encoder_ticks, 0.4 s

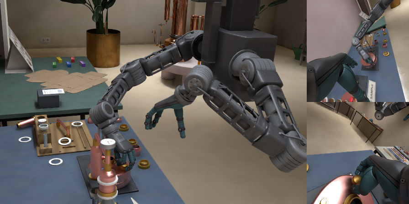R joints 64 11 -84 68 102 -69 -76, 469 76 88, 0 0 -100, -56 83 0, 33, tips 15 23 124, 24 71 125, 6 71 126, -10 40 66. L joints 4 58 16 131 89 -91 -18, 390 299 332, 0 0 -100, -58 82 0, 96, tips 15 12 123, 21 -106 124, 4 -106 125, -13 -107 122. Torso joints 346. Base. Camera 839 1359 851, -33 -88 -35, -94 33 5
2773,2172,1090,2823,3209,1266,1181,33,15,23,124,24,71,125,6,71,126,-10,40,66,2099,2703,2232,3539,3058,1017,1849,96,15,12,123,21,-106,124,4,-106,125,-13,-107,122,346,0,0,2048

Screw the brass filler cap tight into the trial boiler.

2830,1968,1023,2525,3260,983,689,23,15,27,125,24,66,125,6,65,126,-10,41,65,2098,2702,2232,3540,3058,1018,1849,96,15,12,123,21,-106,124,4,-106,125,-13,-107,122,347,0,0,2048
